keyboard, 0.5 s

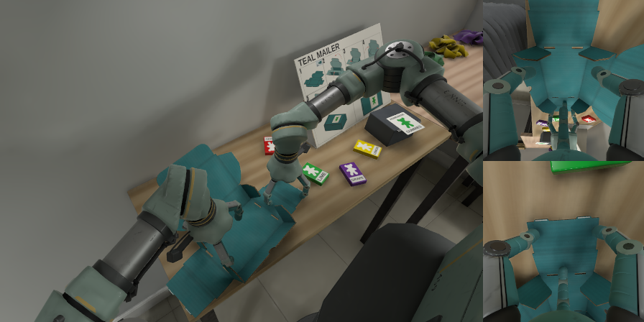R 94 658 477, 0 100 -1, 25 -1 -97, 91, tips 0 -50 147, 51 28 147, -45 25 147. L -67 574 296, 16 97 18, -97 12 22, 96, tips 0 56 147, 48 -28 147, -48 -28 147. Base. Camera 675, -3 74 67, 100 4 0

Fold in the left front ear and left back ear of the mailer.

R> a3 r11 k1 index -7 -2 0 middle 1 2 0 L> z2
